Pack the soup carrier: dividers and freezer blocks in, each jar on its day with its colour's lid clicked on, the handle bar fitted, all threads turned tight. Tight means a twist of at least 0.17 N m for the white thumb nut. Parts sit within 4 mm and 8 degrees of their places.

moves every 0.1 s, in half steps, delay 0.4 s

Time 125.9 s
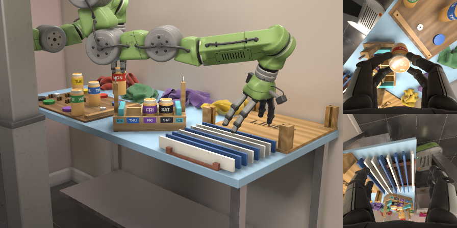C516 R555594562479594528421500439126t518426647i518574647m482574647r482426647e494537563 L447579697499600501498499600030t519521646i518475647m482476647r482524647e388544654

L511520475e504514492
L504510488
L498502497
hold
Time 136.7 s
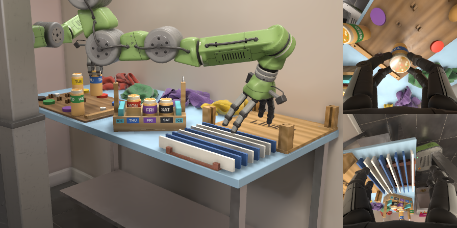C516 R555594562479594528421500439126t518426647i518574647m482574647r482426647e494538563 L413590745500600500501500600031t519522646i518475647m482476647r482524647e380542677

L567472425t499480492i500530487m500530487r500471488
L567474425499498498500t499479491i500532486m500532486r500470487
L569476424t499478491i500533485m500533485r500468486
L568478423t499477490i500534484m500534484r500467485
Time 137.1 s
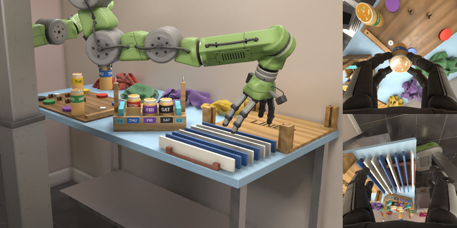C516 R555594562479594528421500439126t518426647i518574647m482574647r482426647e494538563 L428581731500600500500500600031t519522646i518475647m482476647r482524647e385539670

L564480420i500535484m500535483r500466484
L561478420500498500500t499476489i500536482m500536482r500465483
L559480417t499475489i500537482m500537482r500464483
L554484413t499474488i500538481m500538480r500463481
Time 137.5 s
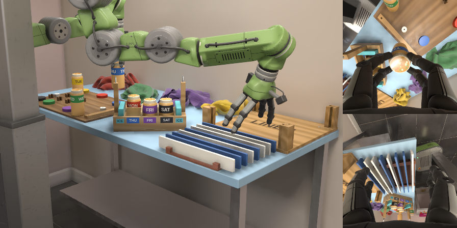C516 R555594562479594528421500439126t518426647i518574647m482574647r482426647e494538563 L443576715500600500499500600031t519522646i518475647m482476647r482524647e390537664

L546488409t499473488i500539480m500539480r500462481
L538494405t499472487i500540479m500540479r500461480
L523502408499498498500i500541478m500541478r500460479
L509512415
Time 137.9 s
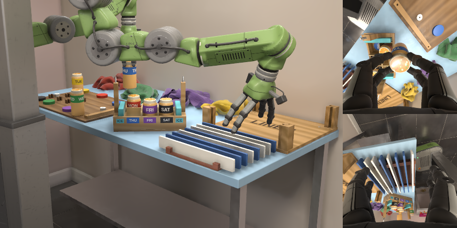C516 R555594562479594528421500439126t518426647i518574647m482574647r482426647e494538563 L458572695499600501498499600031t519522646i518475647m482476647r482524647e397535655

L495520430
L485526447
L480532465e477524482
L478538479498498501500
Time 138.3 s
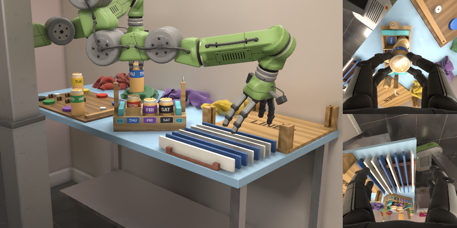C516 R555594562479594528421500439126t518426647i518574647m482574647r482426647e494538563 L465572677500600501497499600031t519522646i518475647m482476647r482524647e398536649

L485536493
L496528501
L500514503
hold
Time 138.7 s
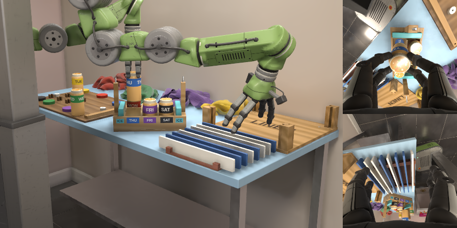C516 R555594562479594528421500439126t518426647i518574647m482574647r482426647e494538563 L461580666500600500496500600031t519522646i518475647m482476647r482524647e392544643

L497498500
hold
hold
L496504501499500498500e498502501
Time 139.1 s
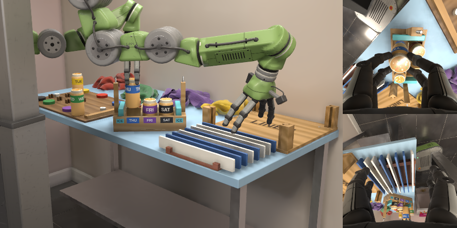C516 R556594562479594528421500439126t518426647i518574647m482574647r482426647e494538563 L461584667499600500496500600031t519522646i518475647m482476647r482524647e392547643

L496510501e496504501
L497510500e496502501
L497508500e497502500
L497510500e497502500
L497510500e497506500
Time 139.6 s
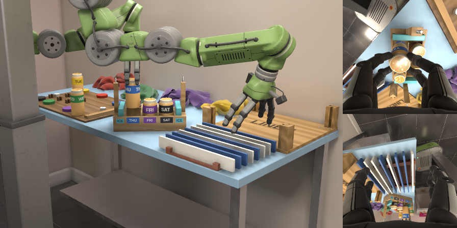C516 R555594562479594528421500439126t518426647i518574647m482574647r482426647e494538563 L461585667500600499496501600031t519522646i518475647m482476647r482524647e392547643

L497510500e496506498
L497508500
hold
L496498498500500497500
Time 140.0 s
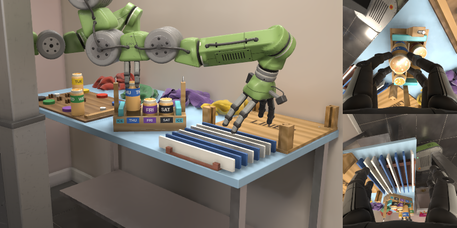C516 R555594562479594528421500439126t518426647i518574647m482574647r482426647e494538563 L461588667500600499496501600031t519522646i518475647m482476647r482524647e391548643

hold
L497498500500500500500
hold
hold
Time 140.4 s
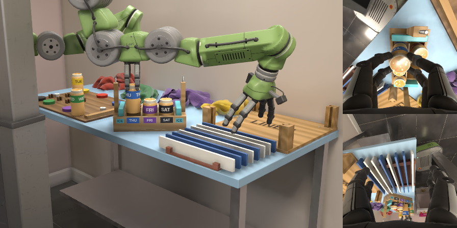C516 R555594562479594528421500439126t518426647i518574647m482574647r482426647e494538563 L461590667500600499496501600031t519522646i518475647m482476647r482524647e391549643

L497510500
L494522499
L494534499
L497542500
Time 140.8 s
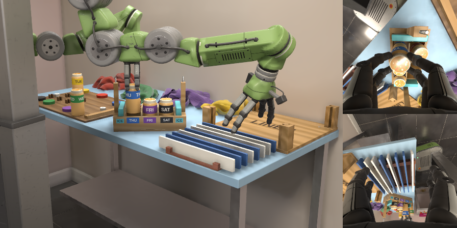C516 R555594562479594528421500439126t518426647i518574647m482574647r482426647e494538563 L461590667501600500496500600031t519522646i518475647m482476647r482524647e391549643

L498544501
L497540500
L496530498
L497518500
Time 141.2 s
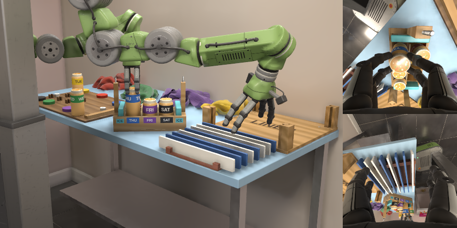C516 R555594562479594528421500439126t518426647i518574647m482574647r482426647e494538563 L461595667500600499496501600031t519522646i518475647m482476647r482524647e390552642

L497508500
hold
hold
hold
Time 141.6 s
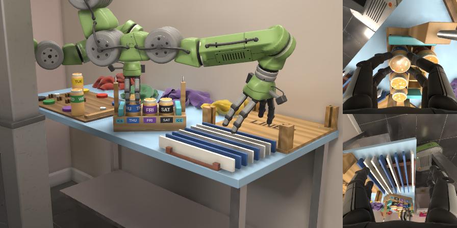C516 R555594562479594528421500439126t518426647i518574647m482574647r482426647e494538563 L461604667500600499496501600031t519522646i518475647m482476647r482524647e389558642

L497502500t499475488i500538481m500538480r500463481
Lt499487495i500523491m500523491r500478491
Lt499501500i500504499m500503499r500497499
Lt499507501i500496500m500495500r500504500
Lt499508501i500495500m500494500r500505500
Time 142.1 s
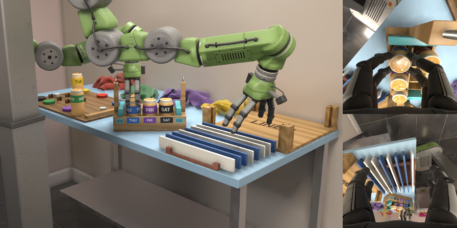C516 R555594562479594528421500439126t518426647i518574647m482574647r482426647e494538563 L461605667501600499496501600031t519522646i518475647m482476647r482524646e389558642

Lt499507501m500494500r500506500
Lm500497500r500503500
Lt501500500i500499500
Lt500499500m500501500
Lt500498500i500501500r500499500
hold
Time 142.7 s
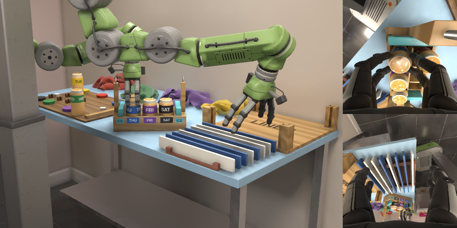C516 R555594562479594528421500439126t518426647i518574647m482574647r482426647e494538563 L461605667500600500496500600043t518530647i518471647m482471647r482529646e389558642

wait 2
L497484500
L497468500
L496456508
L496450518t500502500i500498500m500498500r500502500
L495450541t500503500i500497500m500497500r500503500
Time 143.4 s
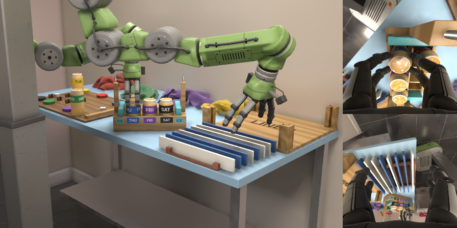C516 R555594562479594528421500439126t518426647i518574647m482574647r482426647e494538563 L461605667500600500496500600041t518529647i518471647m482471647r482528646e389558642

L491454563
L482460582i500498500r500502500
L473466593
L459474595
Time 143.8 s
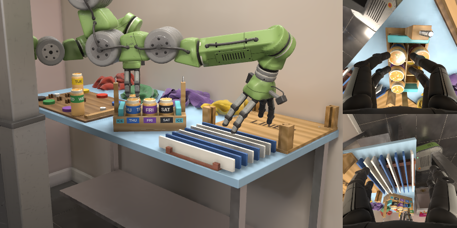C516 R555594562479594528421500439126t518426647i518574647m482574647r482426647e494538563 L461594671501600500496500600044t518530647i518470647m482470647r482530646e391552644

L447482591502502499500
L436488587
L430492581501502502500
L427494581
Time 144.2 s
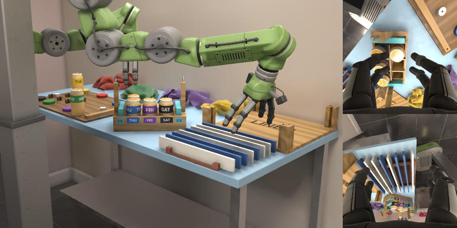C516 R555594562479594528421500439126t518426647i518574647m482574647r482426647e494538563 L457587688501600499496501600047t518531647i518469647m482469647r482531646e392547650

L427498581
L426498579
L425498578503502500500
L423498579e483486534
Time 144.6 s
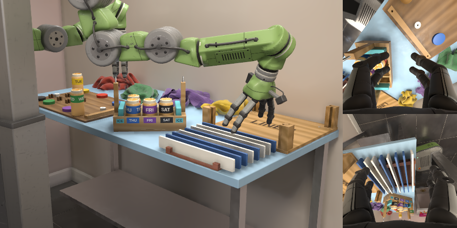C516 R555594562479594528421500439126t518426647i518574647m482574647r482426647e494538563 L442585709501600499498501600047t518531647i518469647m482469647r482531646e387543658

L423498579e483484539
L425500578e484488543
L425502578501502502500e484490546
L425500578e483488549
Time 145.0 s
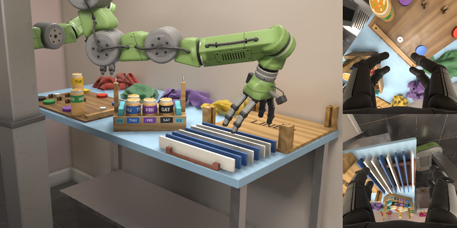C516 R555594562479594528421500439126t518426647i518574647m482574647r482426647e494538563 L426585727501600500499500600047t518531647i518469647m482469647r482531646e383541665

L423500579e483486552
L422500577e481484553
L422500577502502499500e478480555
L425500578
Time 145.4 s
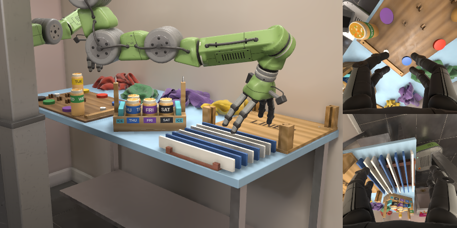C516 R555594562479594528421500439126t518426647i518574647m482574647r482426647e494538563 L412585742500600499500501600047t518531647i518469647m482469647r482531646e380539673

L427500576
L432500570
L441500562503500500500
L455500547
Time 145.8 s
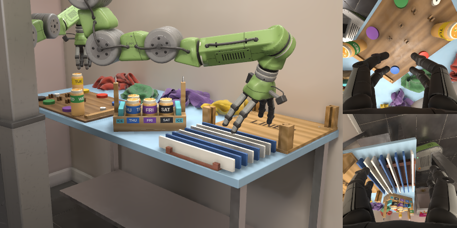C516 R555594562479594528421500439126t518426647i518574647m482574647r482426647e494538563 L394585761501600499501501600047t518531647i518469647m482469647r482531646e374534688

L470498531
L486498512503502500500
L494498502
hold
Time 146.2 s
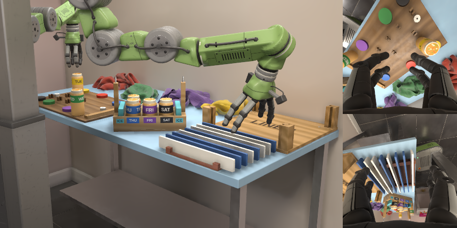C516 R555594562479594528421500439126t518426647i518574647m482574647r482426647e494538563 L381586775500600499501501600047t518531647i518469647m482469647r482531646e369529699

hold
hold
L499500498
hold
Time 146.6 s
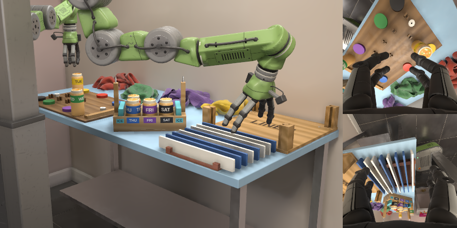C516 R555594562479594528421500439126t518426647i518574647m482574647r482426647e494538563 L379586777500600500502500600047t518531647i518469647m482469647r482531646e369528700

L500500497
hold
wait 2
B504502500
B514509500
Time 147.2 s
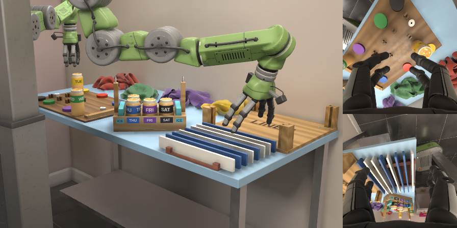C516 R555594562479594528421500439126t518426647i518574647m482574647r482426647e494538563 L380586776500600500501500600047t518531647i518469647m482469647r482531646e369528700

B526518500
B534523499
B534523500
B527519500
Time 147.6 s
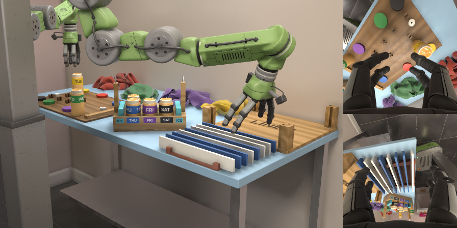C516 R555594563479594528421500439126t518426647i518574647m482574647r482426647e494538566 L380585777500600500501500600047t518531647i518469647m482469647r482531646e369528703

B515511500
hold
hold
hold
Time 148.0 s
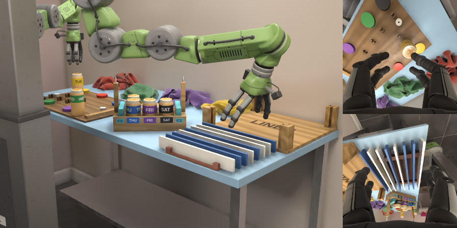C516 R555594578479594528421500439126t518426647i518574647m482574647r482426647e494538579 L380586793500600500502500600047t518531647i518469647m482469647r482531646e369528716

hold
hold
hold
hold
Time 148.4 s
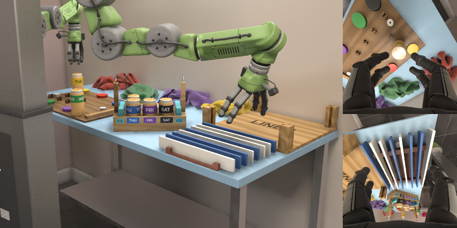C516 R555594582479594527421500439126t518426647i518574647m482574647r482426647e493538583 L380586797500600500502500600047t518531647i518469647m482469647r482531646e369529720

hold
hold
L499502491
L499518496
